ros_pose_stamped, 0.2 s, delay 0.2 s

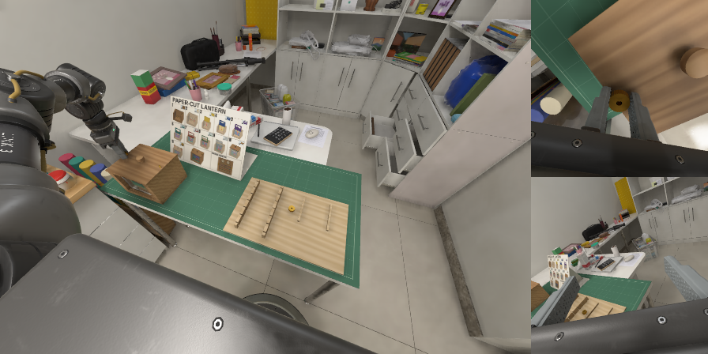R 413 -439 383, 83 56 -7, 54 -83 -15, 110. L 460 742 158, 0 0 -100, -73 -68 -1, 24. Base. Head 18 49. Camera 124 23 643, 62 20 -76, 31 -95 0
right_pose: {position: {x: 0.4132, y: -0.4392, z: 0.3828}, orientation: {x: -0.713, y: -0.160, z: -0.636, w: 0.246}}
right_gripper: {position: 0.1100}
left_pose: {position: {x: 0.4598, y: 0.7424, z: 0.1584}, orientation: {x: -0.917, y: 0.399, z: -0.001, w: 0.003}}
left_gripper: {position: 0.0243}
base: {forward: 0.0000, left: 0.0000, turn_left: 0.000}
head: {pan: 0.317, tilt: 0.861}

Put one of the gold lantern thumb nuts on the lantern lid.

right_pose: {position: {x: 0.4135, y: -0.4383, z: 0.3832}, orientation: {x: -0.713, y: -0.160, z: -0.636, w: 0.246}}
left_pose: {position: {x: 0.4583, y: 0.7443, z: 0.1554}, orientation: {x: -0.914, y: 0.407, z: 0.001, w: 0.000}}
left_gripper: {position: 0.0393}
base: {forward: 0.0001, left: 0.0000, turn_left: 0.000}
head: {pan: 0.316, tilt: 0.861}
